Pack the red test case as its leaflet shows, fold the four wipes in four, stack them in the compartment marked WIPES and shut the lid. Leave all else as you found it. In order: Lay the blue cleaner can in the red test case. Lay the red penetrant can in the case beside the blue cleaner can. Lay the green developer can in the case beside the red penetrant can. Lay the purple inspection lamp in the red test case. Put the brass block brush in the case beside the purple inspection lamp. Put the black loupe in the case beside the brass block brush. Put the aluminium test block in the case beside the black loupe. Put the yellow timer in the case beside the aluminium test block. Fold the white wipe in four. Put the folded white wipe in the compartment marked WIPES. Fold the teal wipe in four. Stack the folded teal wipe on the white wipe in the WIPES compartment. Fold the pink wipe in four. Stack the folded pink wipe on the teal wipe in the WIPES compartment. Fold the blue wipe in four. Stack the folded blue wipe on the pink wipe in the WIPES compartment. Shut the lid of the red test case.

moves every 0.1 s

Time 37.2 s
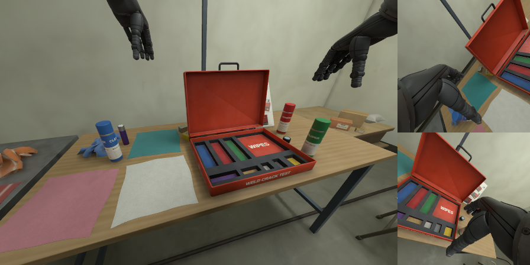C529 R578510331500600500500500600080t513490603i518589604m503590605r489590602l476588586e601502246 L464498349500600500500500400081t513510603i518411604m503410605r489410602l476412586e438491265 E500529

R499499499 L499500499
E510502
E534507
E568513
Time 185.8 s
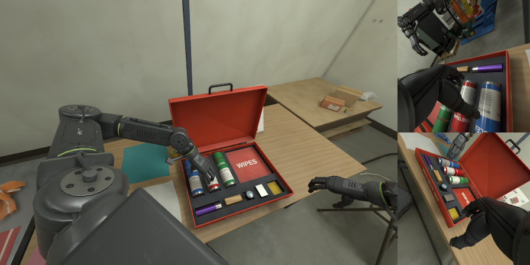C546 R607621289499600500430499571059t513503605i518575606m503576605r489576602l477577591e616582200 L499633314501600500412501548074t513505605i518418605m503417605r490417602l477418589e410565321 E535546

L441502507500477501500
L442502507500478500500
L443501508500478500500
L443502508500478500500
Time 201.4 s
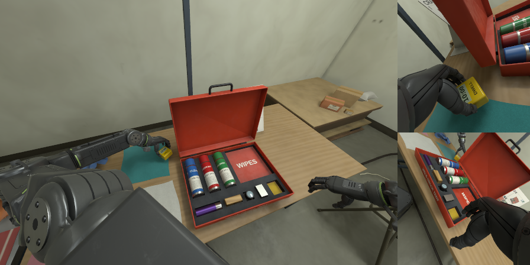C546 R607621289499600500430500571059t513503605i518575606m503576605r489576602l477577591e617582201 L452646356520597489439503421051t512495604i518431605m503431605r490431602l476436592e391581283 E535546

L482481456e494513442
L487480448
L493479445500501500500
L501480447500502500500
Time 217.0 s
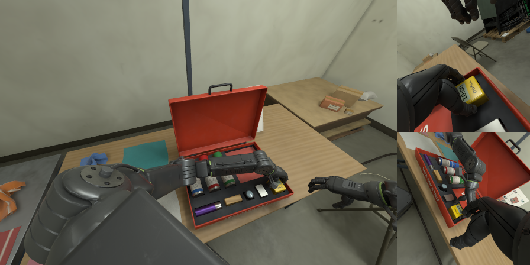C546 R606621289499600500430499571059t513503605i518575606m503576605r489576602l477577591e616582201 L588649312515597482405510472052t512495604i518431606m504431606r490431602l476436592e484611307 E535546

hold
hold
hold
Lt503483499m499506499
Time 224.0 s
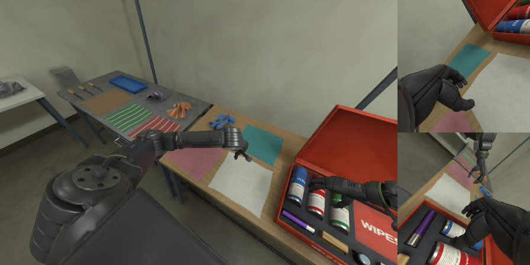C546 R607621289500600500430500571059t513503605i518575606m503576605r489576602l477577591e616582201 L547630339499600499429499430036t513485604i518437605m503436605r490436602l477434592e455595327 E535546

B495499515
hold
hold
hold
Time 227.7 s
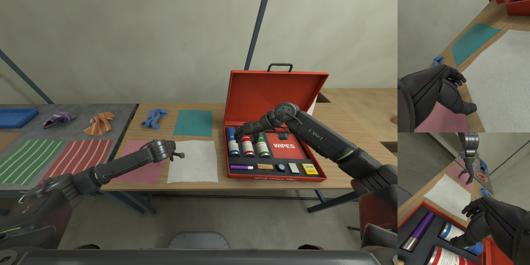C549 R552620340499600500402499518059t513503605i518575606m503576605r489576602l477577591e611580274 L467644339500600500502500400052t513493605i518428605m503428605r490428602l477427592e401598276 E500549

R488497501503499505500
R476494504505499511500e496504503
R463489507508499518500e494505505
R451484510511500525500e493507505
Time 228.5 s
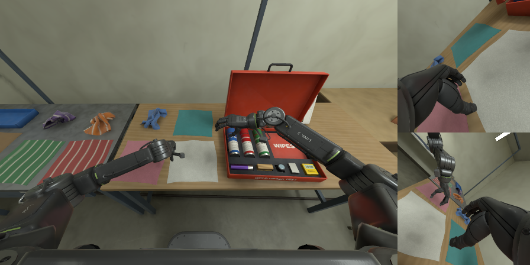C549 R525610348455587521414452516059t513503605i518575606m503576605r489576602l477577591e607585276 L467644339500600500502500400052t513493605i518428605m503428605r490428602l477427592e401598276 E500549

R453460532512526540500e483519506
R467466536507533537500e482520505
R481479538500539531500
R494496537492543524500e479521504
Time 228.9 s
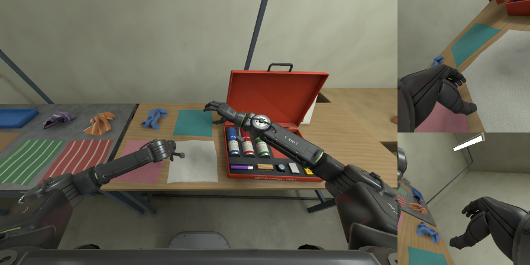C549 R511597360435560547450420532059t513503605i518575606m503576605r489576602l477577591e602590278 L467644339500600500502500400052t513493605i518428605m503428605r490428602l477427592e401598276 E500549

R503517531484545516500e478522503
R509538521476544508500e478522502
R511557507469541499500e478520502
R511569490463535492500e479518502
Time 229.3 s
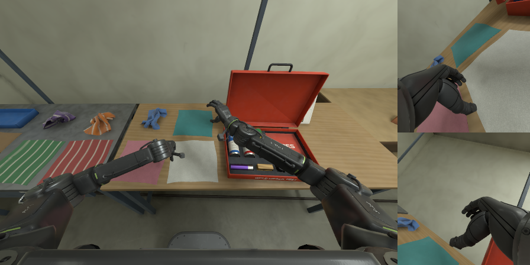C549 R514606369454564562485426566059t513503605i518575606m503576605r489576602l477577591e595597279 L467644339500600500502500400052t513493605i518428605m503428605r490428602l477427592e402598276 E500549

R509574474460528486500e480516502
R507573460459521483500e481514501
R504566451460514481500e483512501
R503556447463508482500e485510501
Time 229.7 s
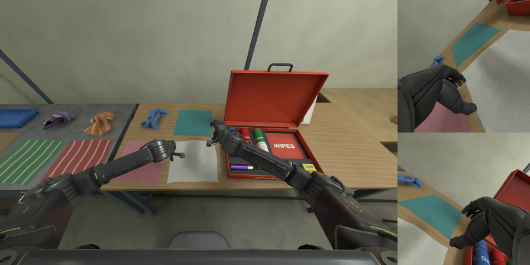C549 R517627361478589541498458591059t513503605i518575606m503576605r489576602l477577591e589602279 L467644339500600500502500400052t513493605i518428605m503428605r490428602l477427592e402598276 E500549

R502544448467504484500e487508501
R502532455473501486500e490506501
R501521465480500489500
R501512478488499493500
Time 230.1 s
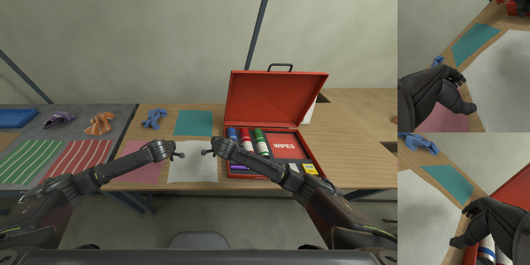C549 R518643343497600505498494600059t513503605i518575606m503576605r489576602l477577591e586604279 L467644339500600500502500400052t513493605i518428605m503428605r490428602l477427592e402598276 E500549

hold
hold
R500500498
hold
hold
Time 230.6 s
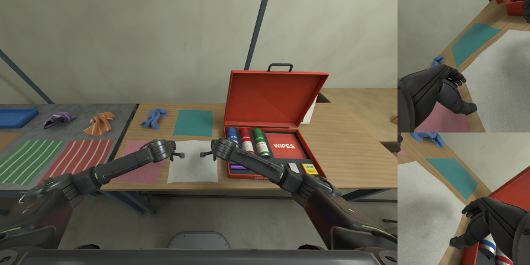C549 R519644341500600500498500600059t513503605i518575606m503576605r489576602l477577591e586604279 L467644339500600500502500400052t513493605i518428605m503428605r490428602l477427592e402598276 E500549

hold
hold
hold
R501499499
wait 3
R500505499t500504500i500498500m500496500r500496500l500496501 L500505499
R500511499i500497500 L500511499
R500518499 L500518499
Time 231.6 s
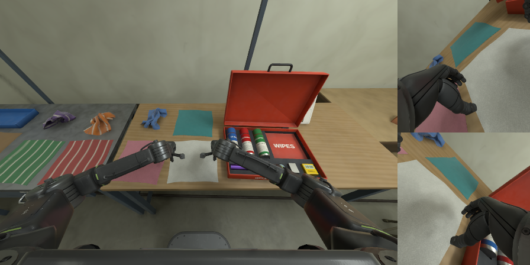C549 R519646341500600500498500600054t513506605i518573606m503572605r489573602l477574592e586605279 L467646339500600500502500400052t513493605i518428605m503428605r490428602l477427592e402598275 E500549

R501522499499500500500t500504500i500499500 L500522499500500500500
R501524499t500514499i500495500m500496500 L500524499
R501523499t500501500i500501500m500499500 L501523499
R500518498t500496500i500500499m500501500 L501518499500500500500
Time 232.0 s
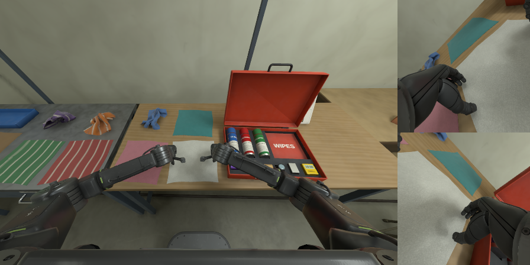C549 R519653341500600499498501600043t513514604i518570606m503570605r489572602l477573592e584607277 L467653339500600500502500400052t513493605i518428605m503428605r490428602l477427592e403601274 E500549

R500513498m500502500 L501512499
R500508499 L500508499
R500506499 L500506499
R500505499 L500505499
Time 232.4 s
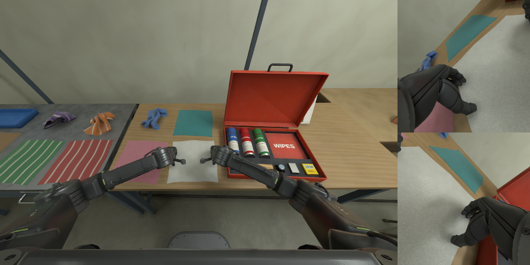C549 R519657340500600499498501600051t513507605i518571605m503572605r489572602l477573592e584608276 L467657339500600500502500400052t513493605i518428605m503429605r490428602l477427592e404602273 E500549

L500503499
R500503499 L500503499
hold
hold
Rt500501500i500498501m501498501r500498500l500498500 Lt500498500i500502500m500502501r500502500l500502500
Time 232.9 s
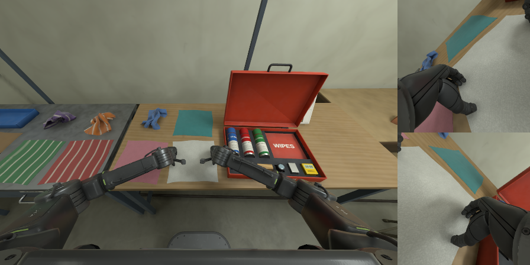C549 R519658341500600500498500600051t513507604i518571605m503572605r489572602l477573592e583608276 L467657339500600501502501400052t512493604i518428605m503429605r490428602l477427592e404603274 E500549

Rt500508499i500495500m500498500r500493500l500494500 Lt501489499i500505500m500503500r500506500l500505500
Rt501517498i500491500m500496500 Lt501478497i500511499m500506499
Rt501522497i499488499m500494500r500495500l499496500 Lt502471494i500515498m500509499r500505500l500504500
Rt501515498i500489499m500493500r500495500l499496500 Lt501483496r500505500l500505500
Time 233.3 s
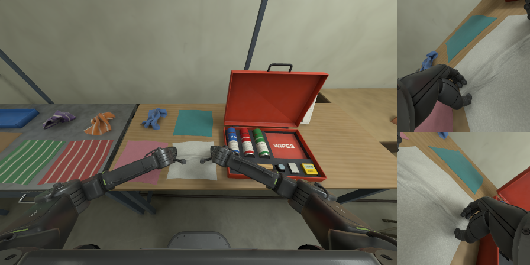C549 R519657341500600500498500600027t513525602i517563605m503567605r489565602l477567592e583608276 L467657339500600501502501400019t514469601i518439604m503436604r490435602l477433592e404603274 E500549

Rt499489501i500503500m500499500r500502500l500503500 Lt500496499m500506500r500507500l500508500
Ri500508501m500502501 Lt499505502i500503500m500504500r500508500l500508500
Rt499486502i500510501 Lt499507503i500500501m500502501r500507500l500506500
Rt500492501i500508501m500503501 Lt499507502i500499501l500504500
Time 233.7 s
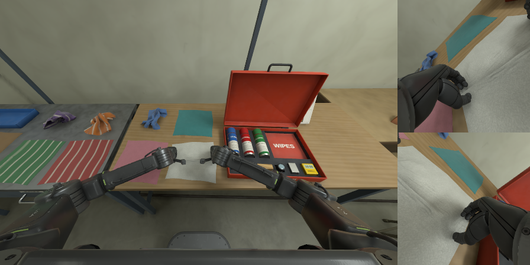C549 R519657341500600500498500600040t512513604i517567605m503566605r489567602l477570592e583608276 L467657339500600501502501400018t513472602i518443604m503441604r490444602l477442592e404603274 E500549

Rt500495500 Lt500505502m500501501r500503500l500503500
R500500500500500500500t500495500i500505500 L500500500500500500500i500499501
Rm501503501
Rt500499500 Lr500501500l500501500
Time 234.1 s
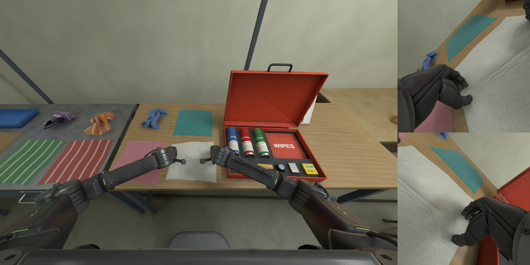C549 R519657341500600500497500600047t512509604i517571605m504567605r489568602l477570592e583608276 L467657339500600501502501400020t513475604i518444605m503442605r490446602l477444592e404603274 E500549

Rt500501500i500501500 Lt500500501i500500501m500501500r500502500l500502500
Rt500502500i500497500m500502501
Lm500502500
Ri500499500m500500501r500499500 Lt500499500i500501500r500502500l500502500
Rt500505500i500495500m500495500r500495500l500496500 Lt501489496i500507498m500505499
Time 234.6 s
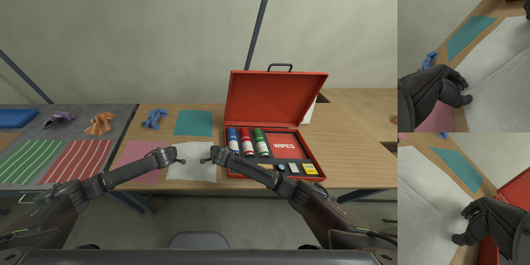C549 R519657341500600500498500600045t512511604i517569605m504568606r489567602l477570592e583608276 L467657339500600501502501400019t513475604i518444605m503444605r490448602l477446592e404602274 E500549

R500502499 L500502499t502476491i500513496m500508498r500502500l500502500
Rt500505500i500495500m500494500r500495500l500496500 L500502499t504469484i499518493m500510497
Rt500504500i500495500m499495500r500494500l500496500 Lt503476487r500502500l500502500
Rt500504500i500495500m499495500r500494500l500496500 Li499515494m500507498r500502500l500502500
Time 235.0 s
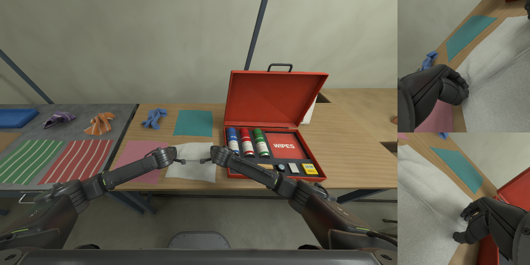C549 R518657341500600500497500600034t512516604i517563605m504562605r489561602l477565592e583608276 L467657339500600501502501400000t513460600i517450604m503449604r490450602l477448592e404603274 E500549

Rt500504500i500494500m500495500r500494500l500496500 Li500516494m501508498r500502500l500502500
Rt500504500i500494500m500495500r500494500l500496500 Lt503480488m501508497r500502500l500502500
Rt500504500i500494500m500495500r500494500l500496500 Li500517493m501509496r500503500l500503500
Rt500505500i500494500m500495500r500494500l500496500 Lt503479488i499518493
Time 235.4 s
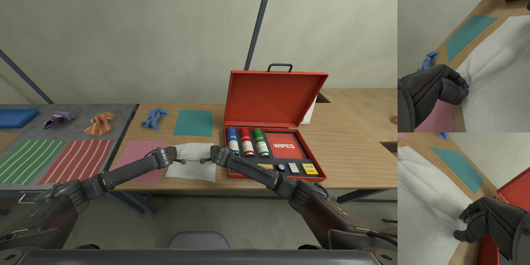C549 R518657341500600500497500600024t512519605i517557606m503556605r489553602l477560592e583608276 L467657339500600501502501400000t514460600i517450604m504450604r490453603l477451592e404603274 E500549

Rt500505500i500494500m500495500r500494500l500496500
Rt500505500i500494500m500495500r500494500l500495500 Lm500509496
Rt500505500i500494500m500495500r500494500l500495500 Lt505479487i503519492m500510496r500501500l500502500
Rt500505500i500493500m500495500r500494499l500495500
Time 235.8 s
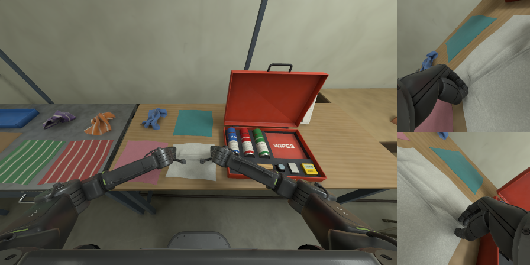C549 R518657341500600500497500600013t513524605i517550606m503550605r489546603l477554592e583608276 L467657340500600501502501400000t514459600i516450605m503451604r490455602l477453592e404603274 E500549

Rt500505500i500493500m500495500r500494499l500495500 Lt503479487r500502500
R501502499t500506500i500493499m500495500r500494500l500495500 Lt503488493i495510495m501504499l500502500
Rt500506500i500492498m500495500l500495500 Lt498523512i498489505m500494504
Rt500507500m500495500l500494500 Lt499519513i499493506m500498504r500505500l500506499
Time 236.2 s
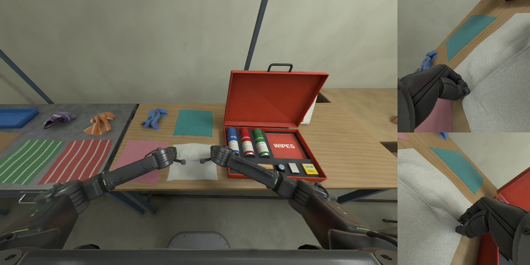C549 R518657341500600500498500600003t513528605i517544606m503545606r489540603l477548592e584608276 L467658339500600500502500400000t512443592i517463600m503458602r490456602l477455592e405603273 E500549

Rt500503499m500494499l500494500 Lm500500503r500505500
Rt500510497i500495498m500496498l500494500 Lt501516510i500499502m500502502
Rt502524491i499488495m501493497 Lt501514508i500503500m500504501r500502499l500501500
Rt504535482i497482491m501492495 Lt502508504i499506498m501503499
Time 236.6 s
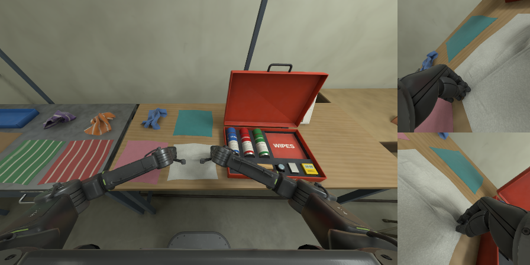C549 R518657341500600500497500600000t513531605i520541605m503541605r489538602l476541592e583608276 L467657340500600501502501400000t511447598i518457606m503459605r490461602l477460591e404603274 E500549

Rt505538478i495480489m501490494 Lt504494497i498515494m501506497
Lt506481487i497521489m502509494
Li497521489
Ri496479488
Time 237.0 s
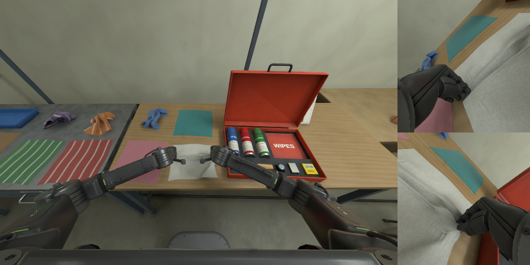C549 R518657341500600500497500600000t512534604i519541605m504541605r489538602l476540592e583608276 L467657339500600501502501400000t510444597i518461604m503464603r490462602l477460592e404603274 E500549

Lm501505497
hold
Lt506486490
Li497517491
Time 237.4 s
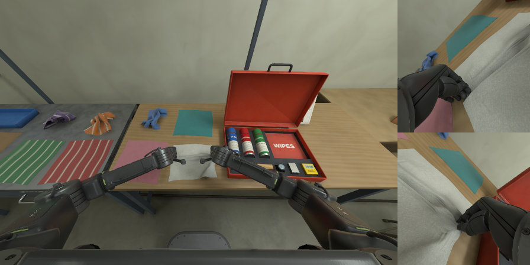C549 R519657341500600500497500600000t512534604i519541605m504541605r489538602l476540592e583608276 L467657339500600501502501400000t513443597i518461604m504466601r490462602l477460592e404603274 E500549

hold
hold
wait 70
Lm500503499
hold
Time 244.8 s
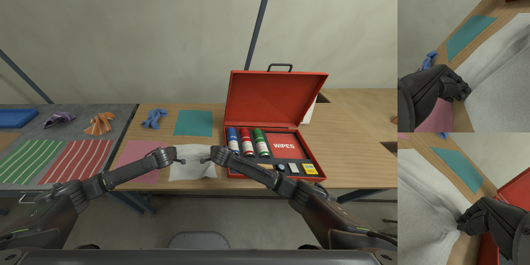C549 R519657341500600500497500600000t512534604i519541605m504541605r489538602l476540592e583608276 L467657339500600501502501400000t512443596i518461605m504466601r490462602l477460592e404603274 E500549

hold
hold
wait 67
L500498499
L500495499499500500500t506487491i497516491
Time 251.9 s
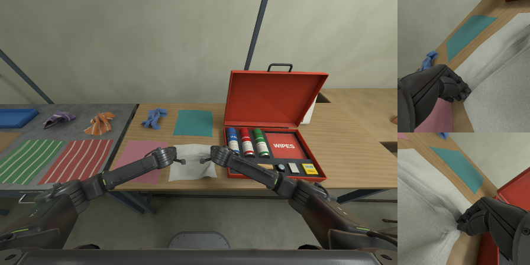C549 R518657341500600500497500600000t512534604i519541605m504541605r489538602l476540592e583608276 L467657339500600501502501400000t510443596i518462604m504466602r490462602l477460592e404603274 E500549

L500493499t505499498i499507496m500496500r499494501l498494501
L501492499t503523507i500490501m499482503r499483502l498483502
L502494498t501540508i500476502m499473504r498477500l500477501
L503497497t500539509i499475502m499476504r500482500l501484499
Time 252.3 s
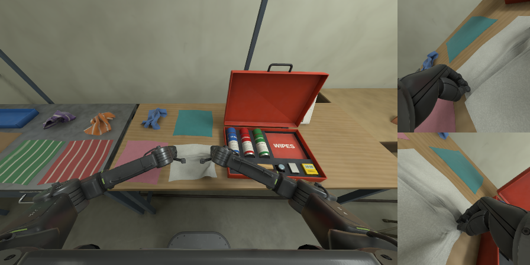C549 R519657341500600500497500600000t512534604i519541605m504541605r489538602l476540592e583608276 L467655339500600500502500400000t511460600i519452604m503448605r488443603l475441593e404602274 E500549

L504499496t501534507i500480502m500487501r501490499
L505500496t501515502i499491500m501493500r501496500l501495499
L505500496i499497500
L504499496
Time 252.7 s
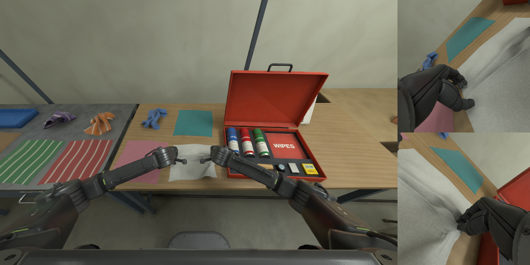C549 R519657341500600500497500600000t512534604i519541605m504541605r489538602l476540592e583608276 L468655338500600500502500400035t513484605i518437605m503437605r489437603l477435592e405603274 E500549

L504499496t500501500
L503500497
L502502498
L501504499
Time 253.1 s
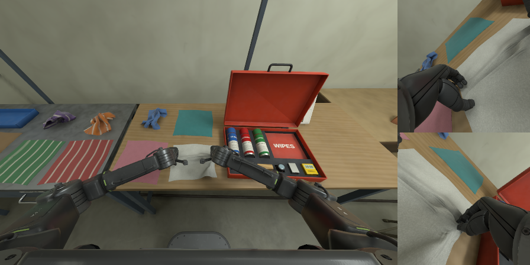C549 R519657341500600500497500600000t512534604i519541605m504541605r489538602l476540592e583608276 L469656337500600500502500400036t513485605i518436605m504437605r489437603l477434592e405603274 E500549

L501505499
L501505499
L500505499
L500504500
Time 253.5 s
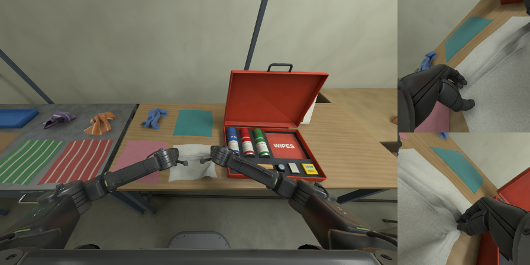C549 R519657341500600500497500600000t512534604i519541605m504541605r489538602l476540592e583608276 L469657337500600500502500400036t513485605i518437605m504437605r489436603l477434592e406604273 E500549

L500503500
L500504499
hold
Lm500499501
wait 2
Lt500495500i500504500m500504500r500506500l500504500
hold
